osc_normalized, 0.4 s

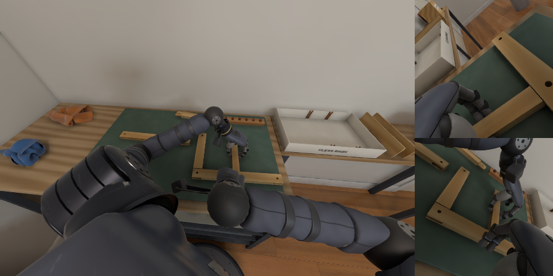R 278 162 101, -1 0 -100, 86 50 0, 57, tips 15 10 124, 24 82 126, 7 82 125, -10 40 66, -22 39 59. L 482 247 26, 0 0 -100, -64 77 0, 27, tips 15 -24 124, 24 -66 126, 6 -66 125, -10 -43 56, -22 -42 51. Base. Camera 107 56 560, 49 48 -73, 70 -71 0

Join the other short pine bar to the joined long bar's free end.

[0.000, 0.000, 0.000, 0.000, 0.000, 0.000, -0.18, 0.000, 0.000, 0.000, 0.000, 0.000, 0.000, 0.000, 0.000, 0.000, 0.000, 0.000, 0.000, 0.000, 0.000, 0.000, 0.025, 0.129, 0.231, 0.000, 0.003, 0.147, -0.19, 0.000, 0.079, 0.000, 0.000, -0.091, 0.000, 0.000, -0.091, 0.000, 0.003, 0.009, 0.035, -0.003, 0.007, 0.024, 0.000, 0.000, 0.000]
